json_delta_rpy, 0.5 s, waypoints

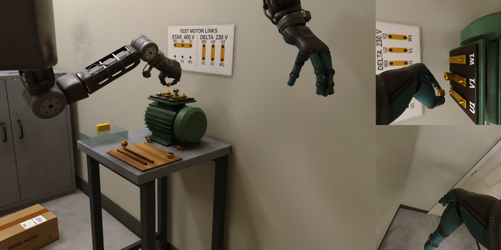R 629 -67 277, 3 3 -100, -7 -100 -3, 96, tips 15 -12 123, 21 106 124, 4 106 125, -13 107 122. L 546 543 211, 21 74 -64, -96 26 -2, 7, tips 15 -31 124, 16 -61 126, 7 -45 63, -10 -42 56. Base. Camera 31 -580 370, 46 85 -26, 88 -47 2

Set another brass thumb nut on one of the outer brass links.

{"right": {"position": {"x": -0.2, "y": -0.1, "z": -0.1}}, "left": {"position": {"x": 1.9, "y": 1.2, "z": -9.0}, "rotation": {"roll": -0.1, "pitch": -0.1, "yaw": 0.0}, "grip": 0.00, "thumb": {"thumb_x": 3.0, "thumb_y": -17.0, "thumb_z": -5.0}, "index": {"index_x": 2.3, "index_y": 16.7, "index_z": -5.7}, "middle": {"middle_x": 0.0, "middle_y": -0.1, "middle_z": 0.0}, "ring": {"ring_x": -1.0, "ring_y": -1.0, "ring_z": 0.0}}, "base": {"forward": -0.1, "left": 0.0, "turn_left": 0.0}}
